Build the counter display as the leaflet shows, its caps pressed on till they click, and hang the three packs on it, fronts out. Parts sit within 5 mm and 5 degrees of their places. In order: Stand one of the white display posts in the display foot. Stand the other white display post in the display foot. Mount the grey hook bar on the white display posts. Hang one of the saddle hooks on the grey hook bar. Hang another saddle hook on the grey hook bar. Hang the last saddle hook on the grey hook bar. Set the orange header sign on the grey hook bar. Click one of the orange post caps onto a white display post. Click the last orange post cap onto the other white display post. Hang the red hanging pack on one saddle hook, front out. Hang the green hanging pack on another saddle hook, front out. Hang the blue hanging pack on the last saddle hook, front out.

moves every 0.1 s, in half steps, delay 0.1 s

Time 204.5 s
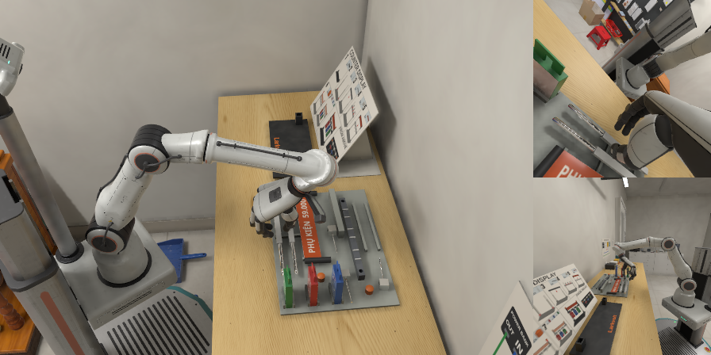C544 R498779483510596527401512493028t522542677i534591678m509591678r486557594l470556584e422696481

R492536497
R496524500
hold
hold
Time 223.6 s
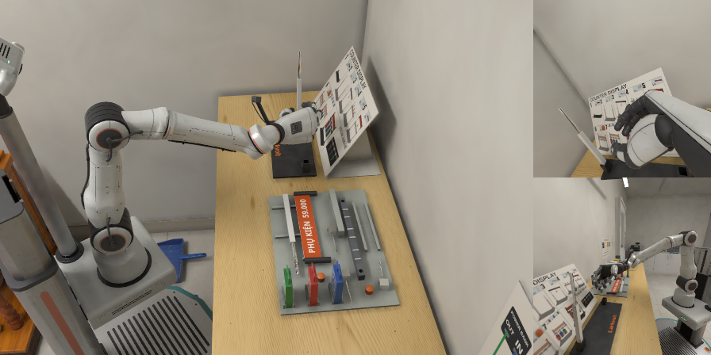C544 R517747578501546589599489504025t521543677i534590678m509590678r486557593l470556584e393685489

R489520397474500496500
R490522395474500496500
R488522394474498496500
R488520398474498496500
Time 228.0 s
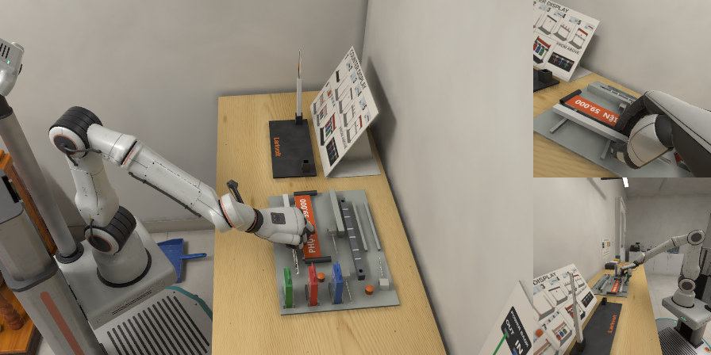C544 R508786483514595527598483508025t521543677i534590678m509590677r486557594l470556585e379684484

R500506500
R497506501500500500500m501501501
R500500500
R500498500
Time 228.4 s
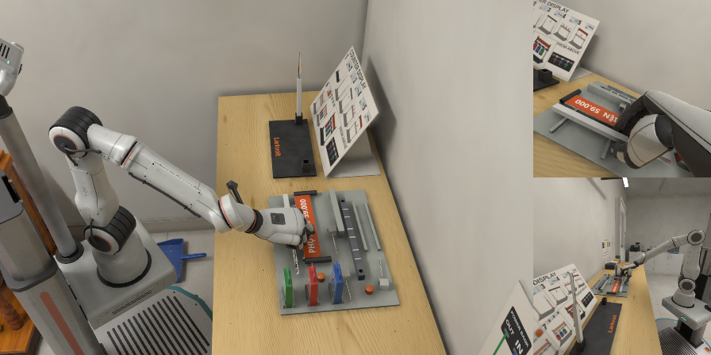C544 R508786483515595527598482508025t521543677i534590678m509590678r486557594l470556585e379684484

hold
hold
hold
Rm499501500
R497500501
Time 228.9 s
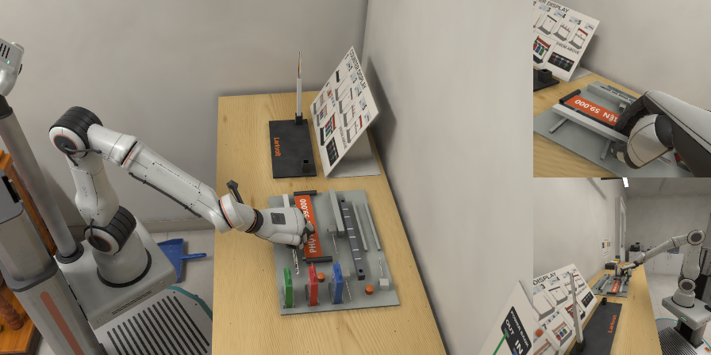C544 R508786483515595527598483508026t521543677i534590678m509590678r486557594l470556585e379684484

R494502501
R493502500
R496504500
R497504501m500499500
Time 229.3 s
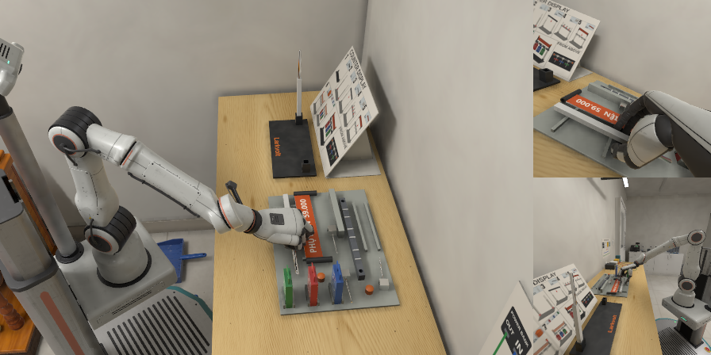C544 R507786483515595527598483508026t521543677i534590678m509591678r486557594l470556585e378684484

hold
R498502499499500502500
R500502500t500499500
hold
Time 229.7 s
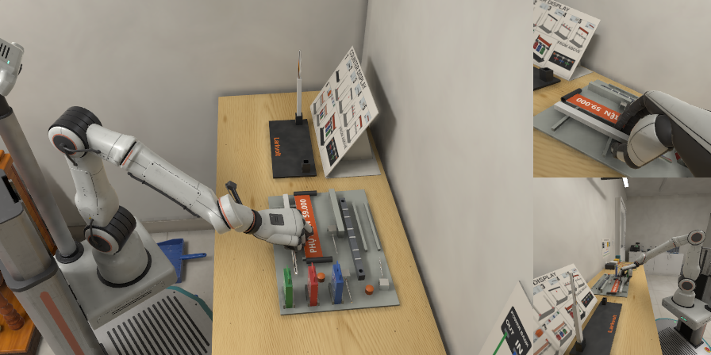C544 R507787483514595527598483508025t522544677i534590678m508590678r486557594l470556585e378684484

Rt500503500i500497500m500497500
Rt500505500i500495500m500495500
Rt500505500i500494500m500495500
Rt499505500i500494500m500495500
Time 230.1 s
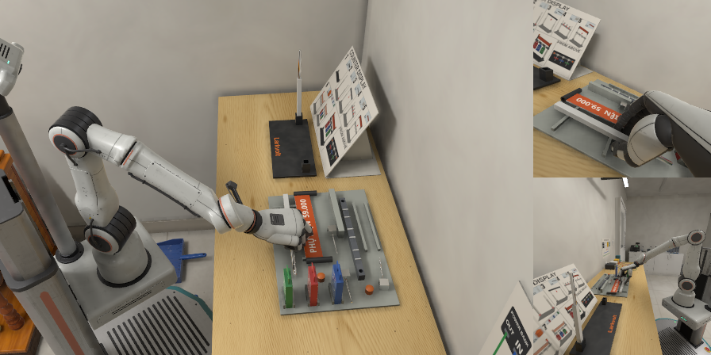C544 R507787483514595527598484508018t522547677i534587678m508586678r486557594l470556585e378684484

Rt499504500i500494500m500495500
Rt499500500i500499500m500495500
Rt500506498i499495498m500498498r500500499
Rt501518494i498490496m500493496r500500496l500500497
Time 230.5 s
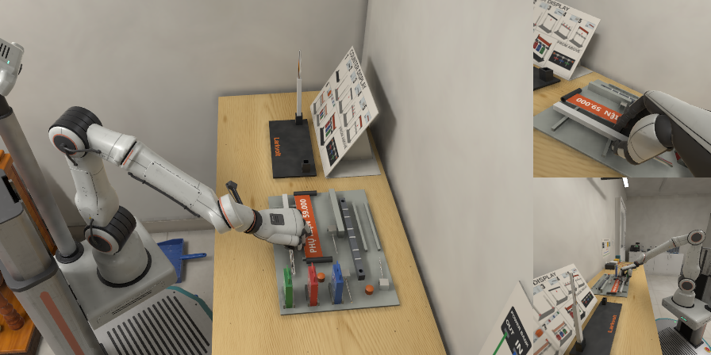C544 R507787483514595527598483508013t522548677i534584679m509582679r486557594l470556585e378684484

Rt503529490i497486495m500489494l501500496
Rt503531488i497485494m499487494r500500496l501501496
Rr500500496l501501496
Rr500500496
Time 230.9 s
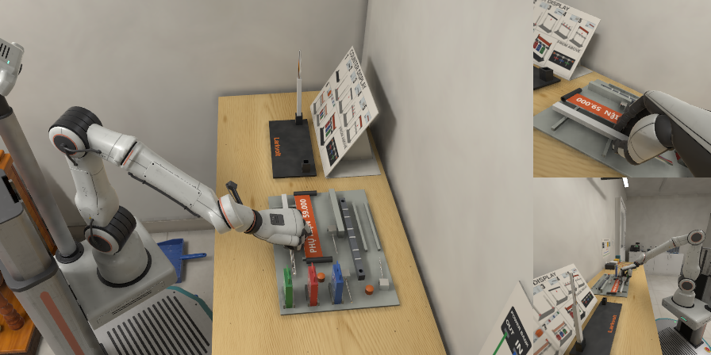C544 R507787483514595527598483508010t521551676i534583678m509582677r486557589l470556580e378684484

Rr500501496l501501497
Rr500501496l500501497
hold
R497496501r499501496l500501497
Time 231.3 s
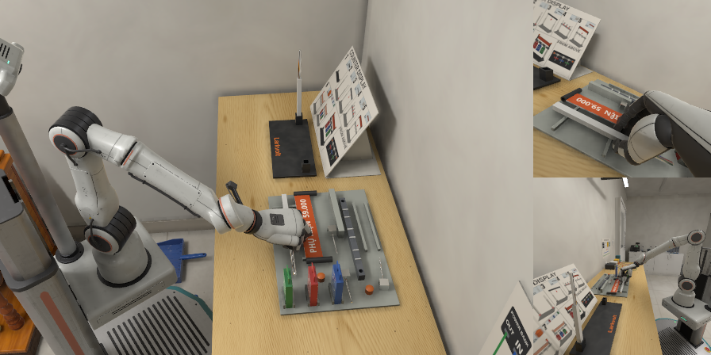C544 R507787483514595527598483508010t521551676i534583678m508582678r486558584l470558576e378684484

R497476501
R499452502
R501430506497498501500t504529489r500502498l500501498
R503424511493494503500
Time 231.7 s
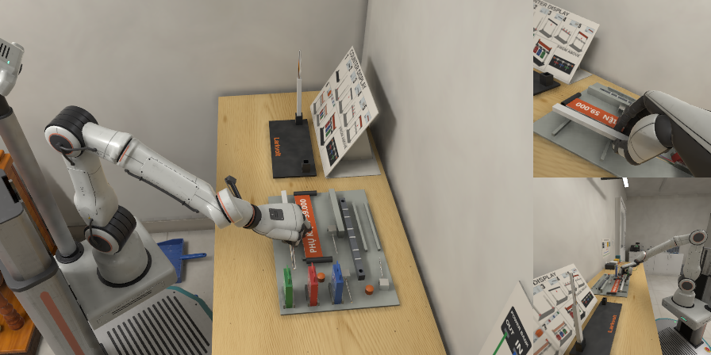C544 R507781484514595526598483508010t521551676i534583678m508582677r486559581l469559573e376684485

R506426528483488504500
R510436541475484506500
R513444551470482507500
R512452552468482506500
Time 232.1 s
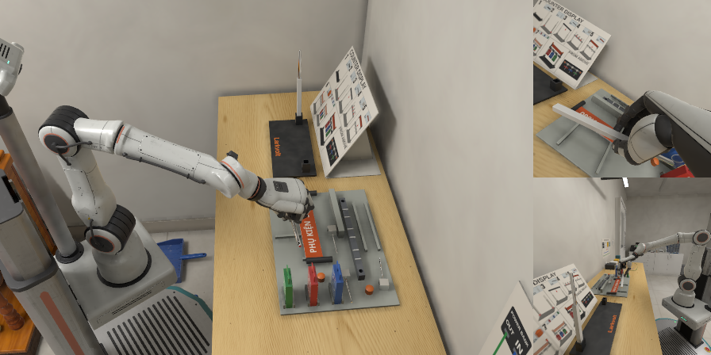C544 R509764491508599510597490521010t521551676i534583678m508582677r486560579l469560572e372684485

R515456556469482504500
R515458559468484502500
R516460562468486502500
R516460564467488501500
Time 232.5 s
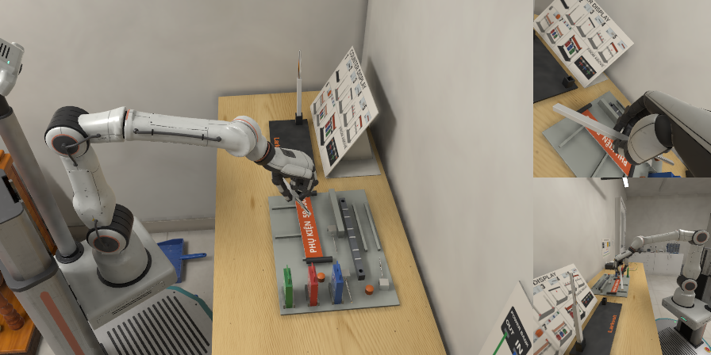C544 R512755503506599487594499534010t521551676i534583678m508582677r486560579l469560572e376684484

R516462564467490501500
R514464568465492499500
R513466567466496498500
R514466568465498495500
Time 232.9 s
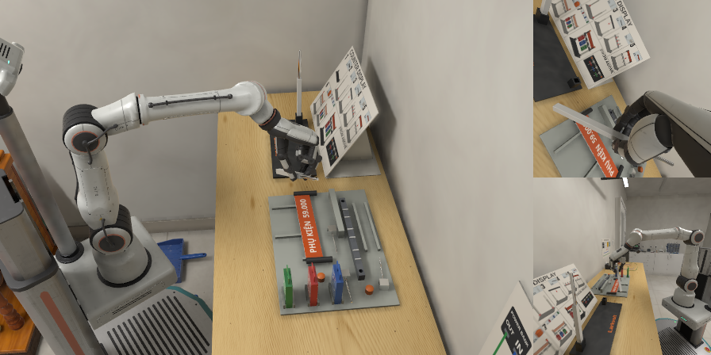C544 R516747516507592462592509538010t521551676i534583678m508582677r486560579l469560572e385684488

R512468568464500494500
R512472568465502492500
R509474569465502492500
R507476568466504491500
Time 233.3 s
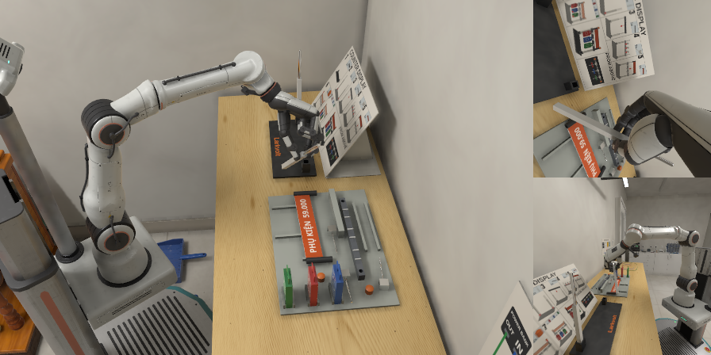C544 R518741528511580441593513535010t521551676i534583678m508582677r486560579l469560572e393686494

R503476570467504489500
R502478572465506488500
R500482573466506486500
R497488573467506484500
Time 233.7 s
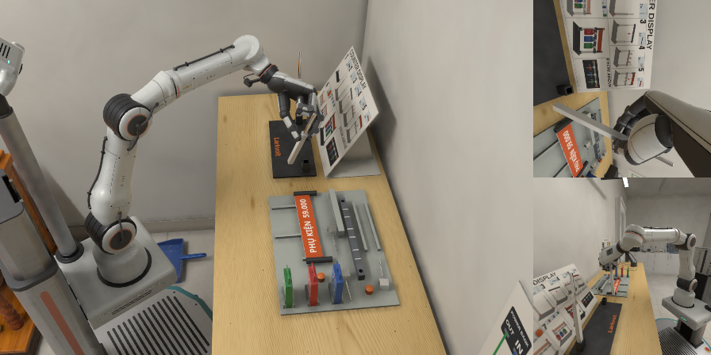C544 R520735545515559421596512527010t521551676i534583678m508582677r486560579l469560572e405693512

R494490574467504484500
R495494577467504484500
R494498567470504484500
R495504558473502483500
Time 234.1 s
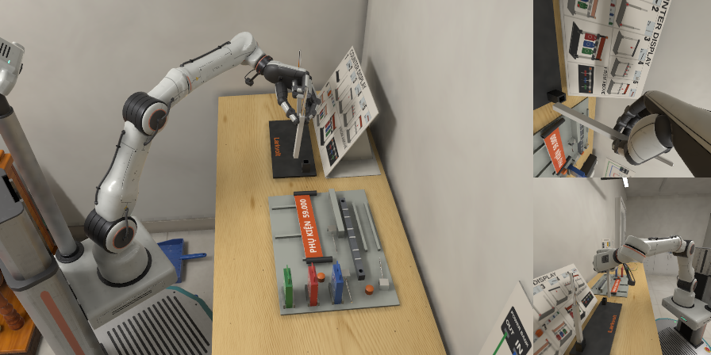C544 R519732559518540410597506522010t521551676i534583678m508582677r486560579l469560572e410700524

R497508543480500487500
R499512525486500492500
R499508509
hold
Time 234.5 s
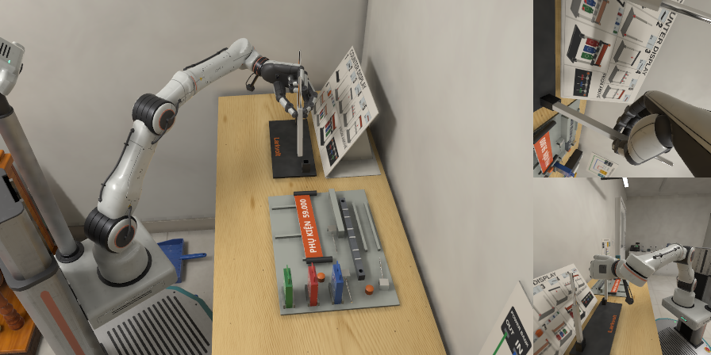C544 R518734568521526406598500522010t521551676i534583678m508582677r486560579l469560572e413709535

hold
R500498496499500502500
hold
hold
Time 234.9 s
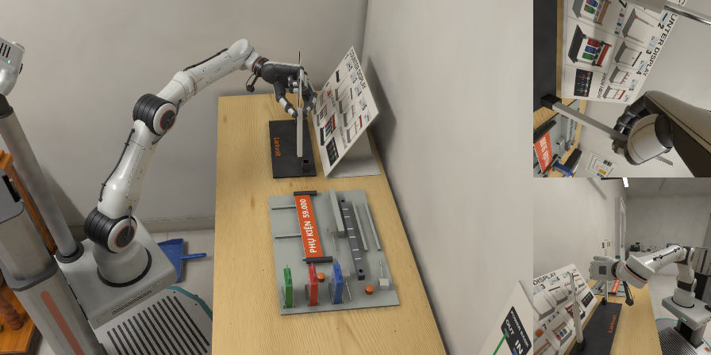C544 R518734568521526406598500522010t521551676i534583678m508582677r486560579l469560572e413709535

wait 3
R499498494
hold
R500496496
hold
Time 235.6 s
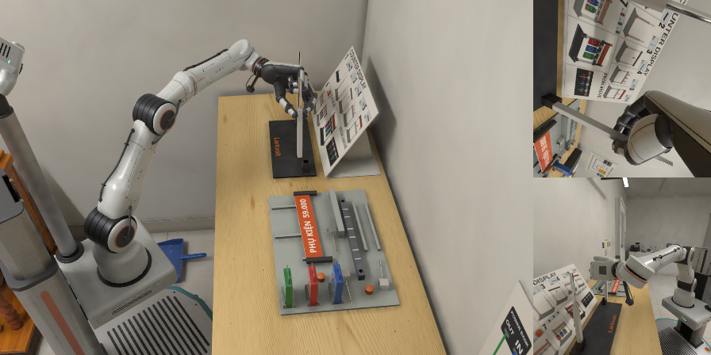C544 R518734568521526406598501522010t521551676i534583678m508582677r486560579l469560572e413709535

hold
R507498500497504501500
R515496502496508500500
R513500501
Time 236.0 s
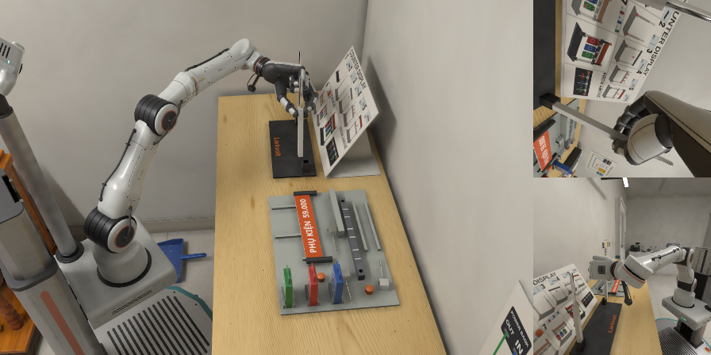C544 R520734568518524405598501519010t521551676i534583678m508582677r486560579l469560572e415713538

R504498498498502499500
hold
hold
hold
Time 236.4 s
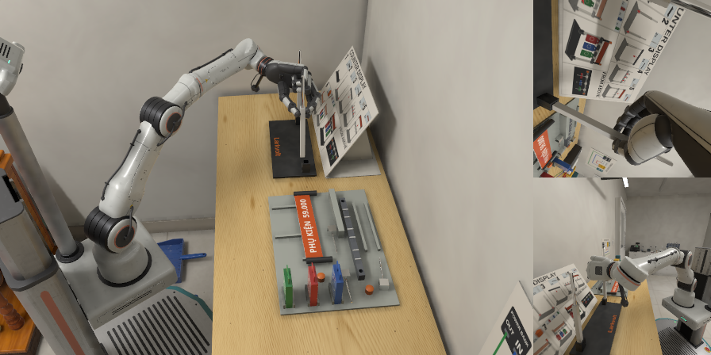C544 R520733568517524404598501518010t521551676i534583678m508582677r486560579l469560572e416714538

R500500496
R503502492499500502500
R506502490
R506504490
R505504489
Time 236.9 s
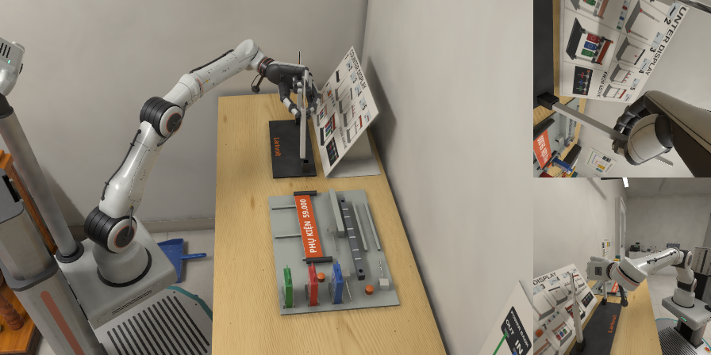C544 R521734567517523404598502518010t521551676i534583678m508582677r486560579l469560572e416714538

R504504490
R504502490
R505502492
R505500492
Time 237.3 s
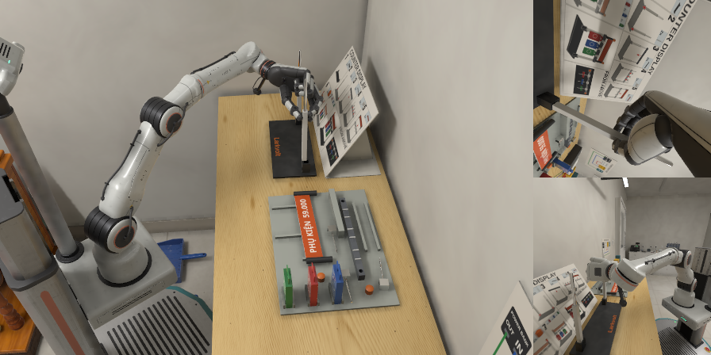C544 R522736566517523404598502518010t521551676i534583678m508582677r486560579l469560572e417713537

R504502490
R504502490
R504502490
R503504492
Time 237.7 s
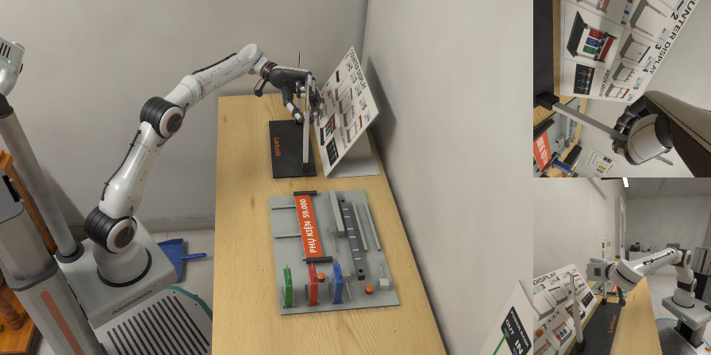C544 R524736564517523404598502518010t521551676i534583678m508582677r486560579l469560572e417713536

R501506494t505530489i498485495r499501500
R499508497
R499498497
hold
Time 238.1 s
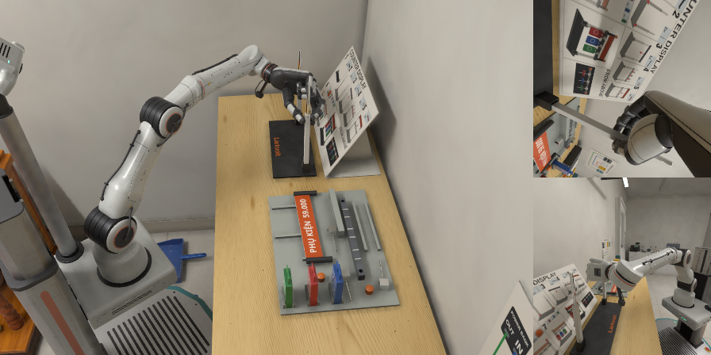C544 R524737564517523404598501518010t521551676i534582678m508582677r485561579l469560572e417712536

hold
hold
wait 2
R493492507
R485486517
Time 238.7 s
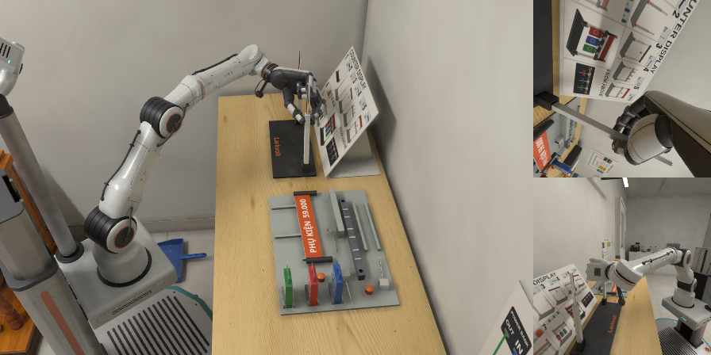C544 R524736564517523404598502518010t522551677i535582678m508582677r485561580l469560572e417713537

R482482522499500497500
R483486520
R489494510
hold
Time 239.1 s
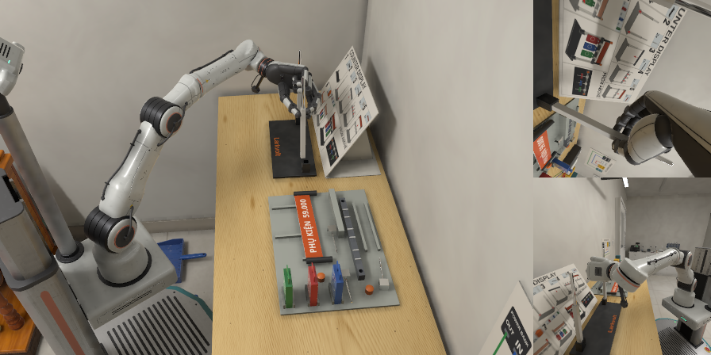C544 R520734569517523404598501518010t522551677i535582678m508582677r485561580l469560572e416714539

hold
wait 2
R502498497
R504500493
R506502490500502500500
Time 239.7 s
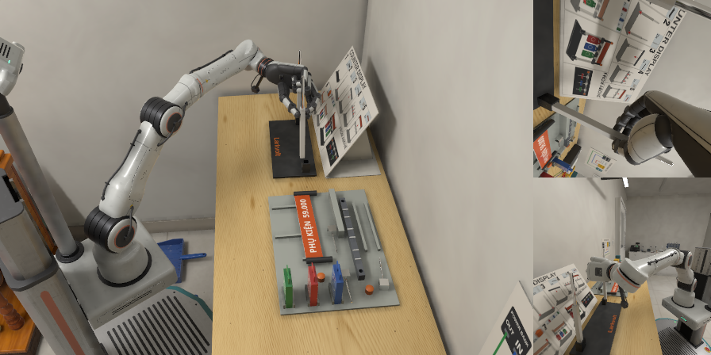C544 R520734569517523404598501518010t522551677i535582678m508582677r485561580l469560572e416714539

R507500488
R507502488
R505502489
R504502490
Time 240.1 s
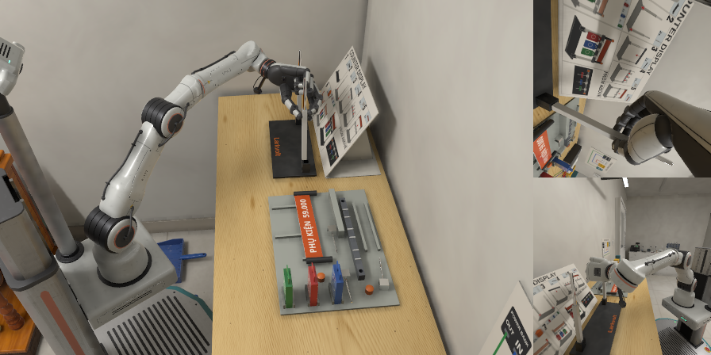C544 R522735567516523404599501517010t522551677i535582678m508582677r485561580l469560572e417715538

R504502490503500499500
R504504490
R504502490500500500500
R505502492
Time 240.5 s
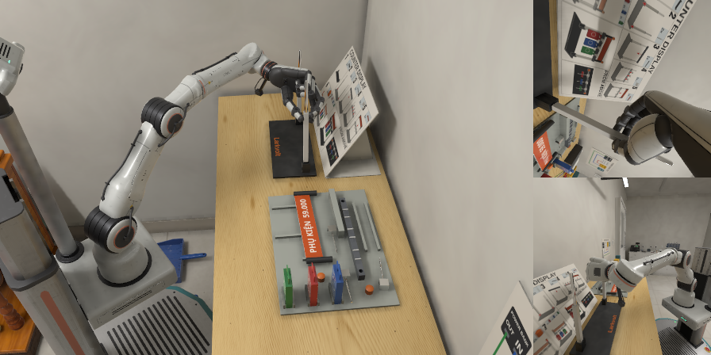C544 R523736565516524404599500517010t522551677i535582678m508582677r485561580l469560572e417714537

R505504492
R501508494
R498510496
R499498497
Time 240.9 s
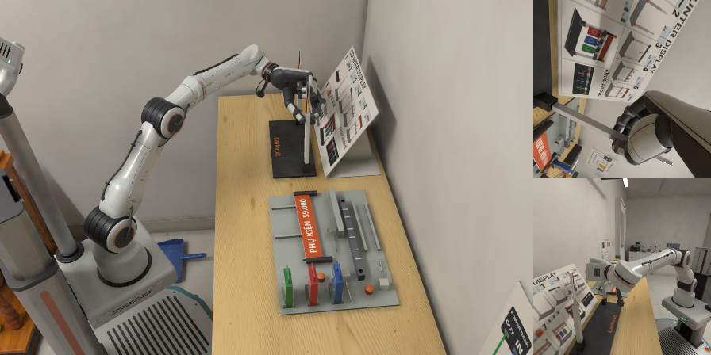C544 R524737564516523404599500517010t521551677i535582678m508582677r485561580l469560572e417713537

hold
hold
hold
hold
hold
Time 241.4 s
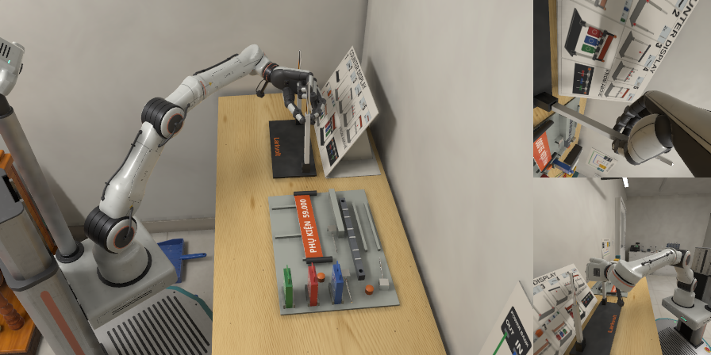C544 R524737564516523404599501517010t522551677i535582678m508582677r485561580l469560572e418713537

Rt506530488
R497496498
R496494500
R496496502
hold
R497502501
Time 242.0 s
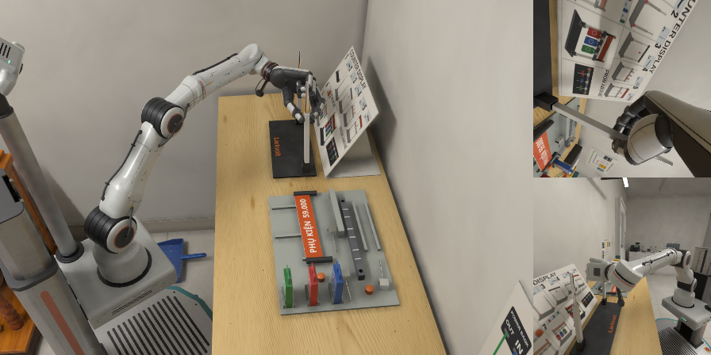C544 R524736565516523404599501517010t522551676i535583678m508582677r485561580l469560572e417714537

R498504499
R499506497
R500510496
R499498497
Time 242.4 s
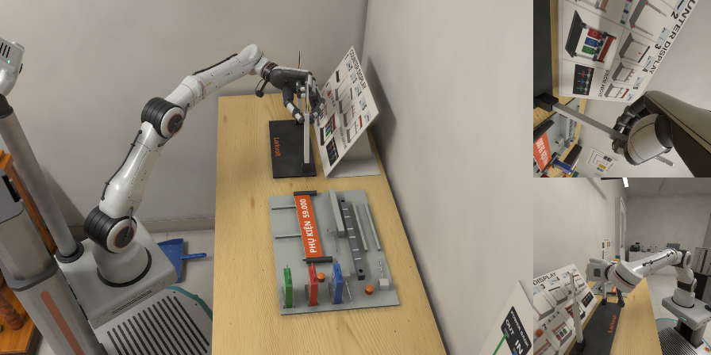C544 R524737565516523404599500517010t521551676i535582678m508582677r485561580l469560572e417714537

hold
hold
hold
hold
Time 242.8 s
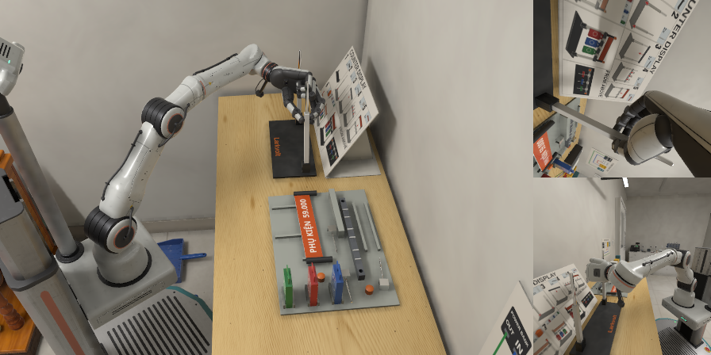C544 R524737565516523404599501517010t522551676i535582678m508582677r485561580l469560572e417714537

hold
R494490506i496484494
R487484513500498500500
R482484517502498501500
R485488512
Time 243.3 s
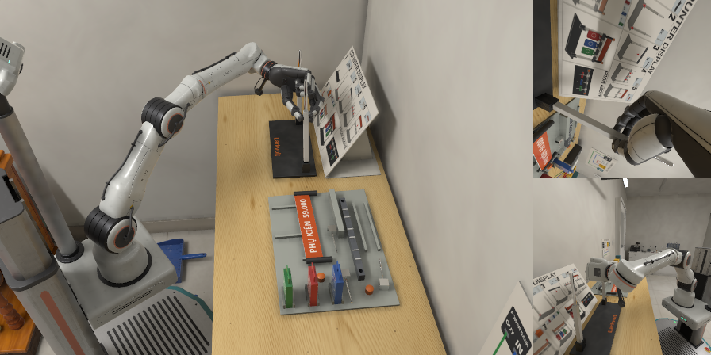C544 R522735567517523404598501518010t522551676i534583678m508582677r485561580l469560572e416714538

R491494506
R497496501
hold
hold
